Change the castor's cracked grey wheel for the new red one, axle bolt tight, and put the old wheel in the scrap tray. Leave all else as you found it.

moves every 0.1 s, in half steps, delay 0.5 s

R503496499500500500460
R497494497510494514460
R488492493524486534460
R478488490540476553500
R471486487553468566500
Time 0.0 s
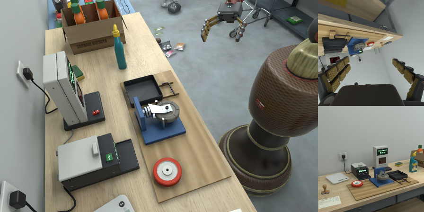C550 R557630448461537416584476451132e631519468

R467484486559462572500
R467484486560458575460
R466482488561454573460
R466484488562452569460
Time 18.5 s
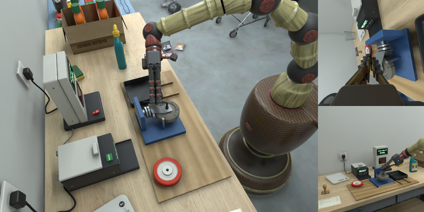C550 R491655389508549413497587549005e587589446

R504498501503502497500
R503496503504502495500
R506492502
R506488502
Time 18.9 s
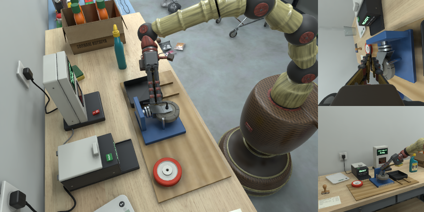C550 R491655389511549413494587549005e585590446

R505486504500500500500
R505484504
R506486502
R504486501
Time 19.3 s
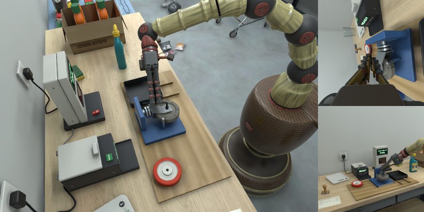C550 R491655389510550414497587550005e585590446

R501492498
hold
hold
hold
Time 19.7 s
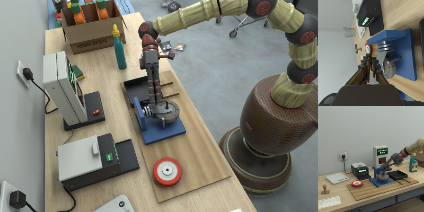C550 R491653390510550414497587550005e586589446

hold
hold
R503496497
hold
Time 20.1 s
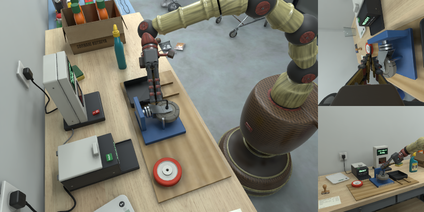C550 R491652389510550414497587550005e586589446

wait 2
R504472501499498502500
R506450506502496507500
R513452524512492526500
R522470540518484545500
R526484552523478555500
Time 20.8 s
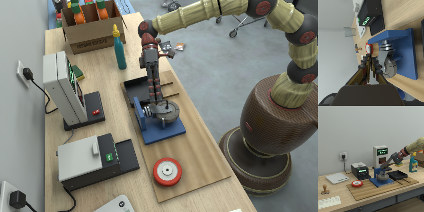C550 R491652389510550414497587550005e586589446

R525494556526474558500
R523500555530472558500
R523502553533470557500
R524506551534468553500
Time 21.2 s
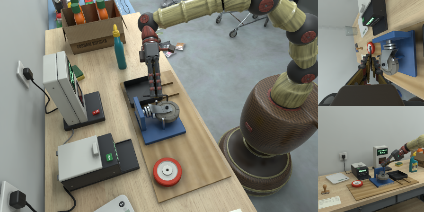C550 R492645393508555417483583554005e592583447

R523512549535466551500
R522518546537464550500
R520524545538464548500
R520530544541464545500
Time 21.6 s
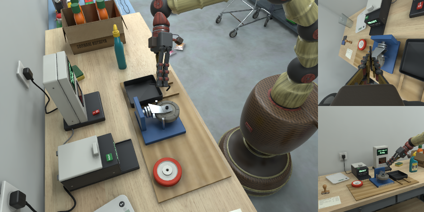C550 R497644405495571430441554559005e606575447

R519536541542462543500
R518538538545462540500
R515540540546462538500
R516542538547460534500
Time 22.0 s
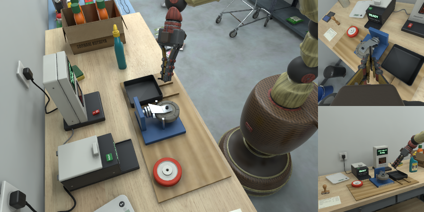C550 R502648415481583447413511548005e620571446

R518544538548462532500
R516550533544466526500
R514556526536474519500
R507556515524484511500
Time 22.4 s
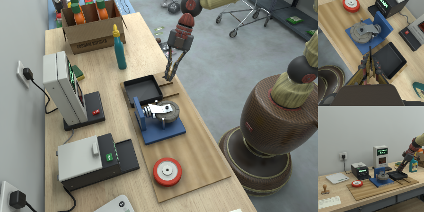C550 R505657424466588467406471518005e632569445

R504548508511494504500
R503526503504498501500
R504508501
hold
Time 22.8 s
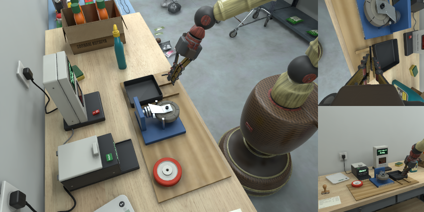C550 R508667432454587485415451480005e639570444

hold
hold
hold
hold
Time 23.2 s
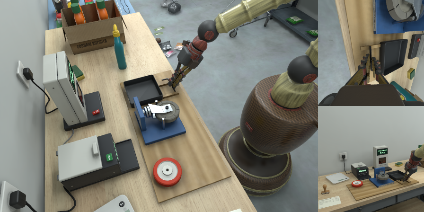C550 R509676434451587489418450471005e638571444

R501498503
hold
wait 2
R502498501
R500502500
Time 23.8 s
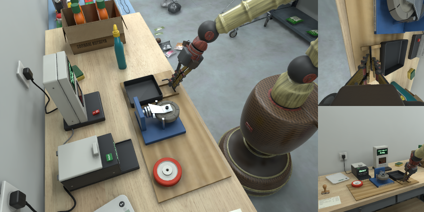C550 R509676434451587489418450471005e638571444

R500506500499502502500
R501508503
R501508503
R502506501
R502506501
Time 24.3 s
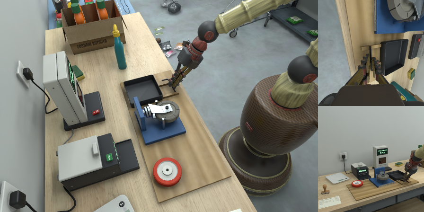C550 R509677434451587489418450471005e637571444

R502506501
hold
R502496501
hold
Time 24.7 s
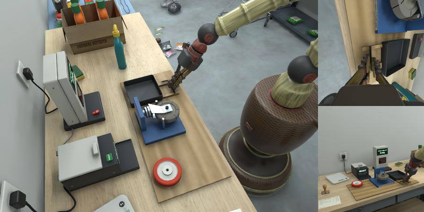C550 R509679434451586489418450472005e636572444

hold
hold
hold
hold
R502498501500500500510
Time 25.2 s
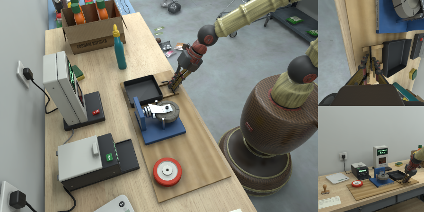C550 R509680434451586489418450472005e636572444

R502498501502500501508
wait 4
R502498501
hold
hold
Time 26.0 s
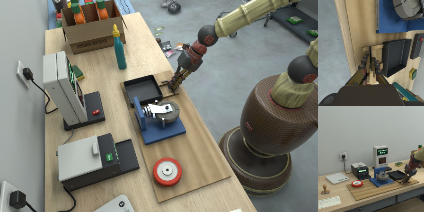C550 R509680434450586490418450472008e636572443

R512474502
R519450500496504499500
R516434491483530494500
R506438479471556487509
R494446468464572483500
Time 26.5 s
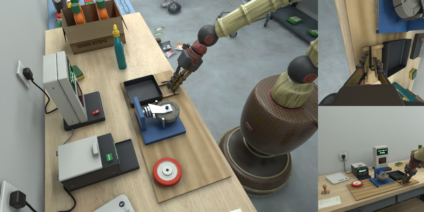C550 R509680434450586490418450472013e636572443

R490452464458582481500
R489452460458586481500
R491452461460590481500
R491454461461592479500
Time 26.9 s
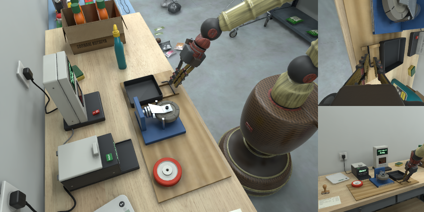C550 R511670433452587490414451489014e641569443

R490460458463594480500
R490466456464598481500
R491472454465600479500
R491478454468602478500
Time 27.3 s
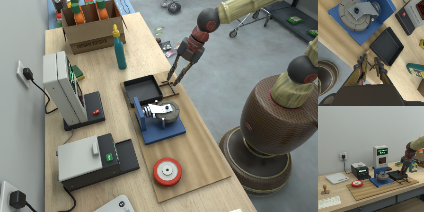C550 R509660424459591492422469554023e637567441

R492486452471604479500
R494492451476604479500
R496496452480604480500
R494500451482604481500
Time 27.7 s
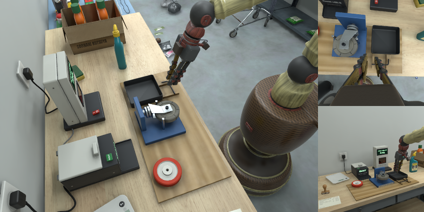C550 R506652415467594494477498597023e629567438

R494502451486604480500
R494502451490604480500
R494504451492606480500
R496510458495596485500
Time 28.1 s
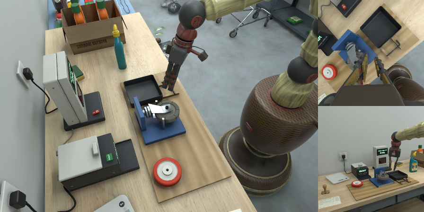C550 R504650404480598496553514584023e618570433

R499520474497574490500
R501522485499548496500
R501512496499522497500
hold
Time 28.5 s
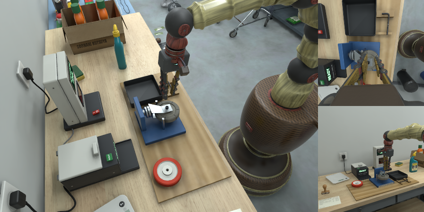C550 R503651393493600499598507520023e606576426

hold
hold
hold
hold
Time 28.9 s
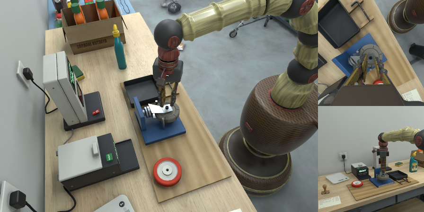C550 R502655387499600500596501471023e601579423

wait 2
R501502503500522500496
R501508504500546500500
R501514504500566500500
R501516503500576500500
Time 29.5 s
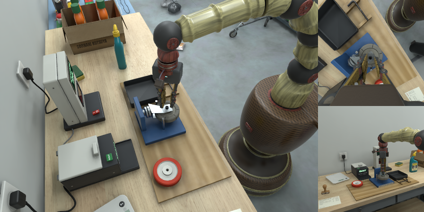C550 R502655387500600500596500471023e601579423

R501514503500566500500
R501510503500548500488
R501504503500526500500
R501498503500510500500
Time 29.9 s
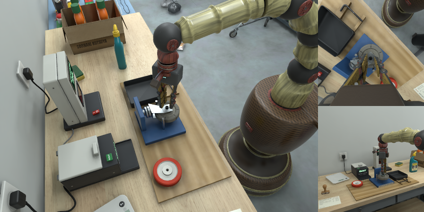C550 R502657387500600500583500444023e601579423

hold
hold
hold
hold
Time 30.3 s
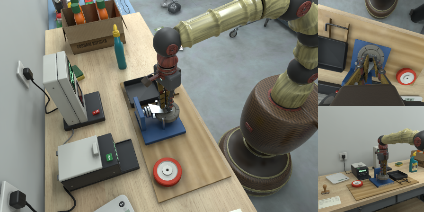C550 R502660387500600500556500417011e601580423

hold
R501498503500474500500
R501498503500446500500
R501498503500416500500
R501496503500394500500
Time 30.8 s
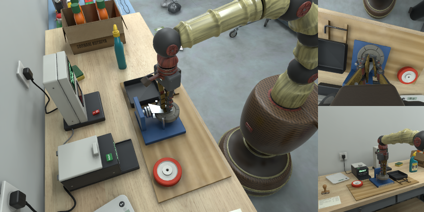C550 R502660387500600501555501417010e600580423

R501496503500384500500
R499498502500382500500
R499498502500382500500
R501498503500382500500
